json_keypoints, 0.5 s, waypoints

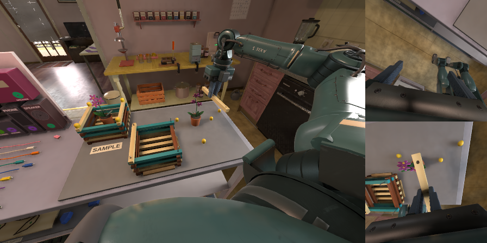R 446 -415 225, 2 11 -99, -17 -98 -11, 15. L 297 358 190, -1 0 -100, -1 -100 0, 110. Base. Head -31 43. Camera 100 -43 513, 62 -38 -68, -52 -85 0
{"right": {"points": [444.1, -428.2, 344.6, 449.4, -397.6, 227.4, 443.3, -431.6, 223.4]}, "left": {"points": [298.0, 357.4, 310.3, 296.7, 292.5, 190.2, 297.4, 422.5, 190.4]}, "base": [0.0, 0.0, 0.000], "head": [-0.548, 0.750]}

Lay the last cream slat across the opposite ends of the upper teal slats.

{"right": {"points": [436.1, -260.9, 348.2, 439.7, -248.3, 228.5, 434.2, -267.5, 228.0]}, "left": {"points": [298.1, 357.6, 310.1, 296.8, 292.7, 190.1, 297.5, 422.7, 190.2]}, "base": [0.1, 0.2, 0.000], "head": [-0.550, 0.750]}
